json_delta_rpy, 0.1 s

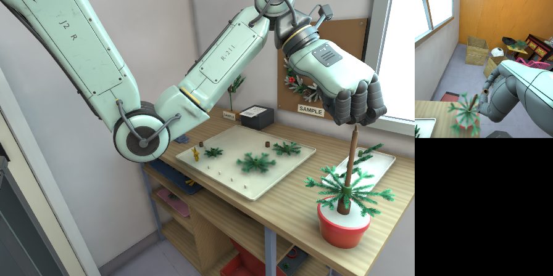R 517 -247 306, 29 -7 -95, -23 -97 0, 4, tips 22 39 128, 24 70 131, 8 54 75, -14 52 68. Camera 73 -480 521, 44 78 -44, 84 -54 -12

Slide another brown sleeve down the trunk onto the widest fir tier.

{"arm": {"position": {"x": 4.9, "y": -1.5, "z": -3.2}, "grip": 0.00}}
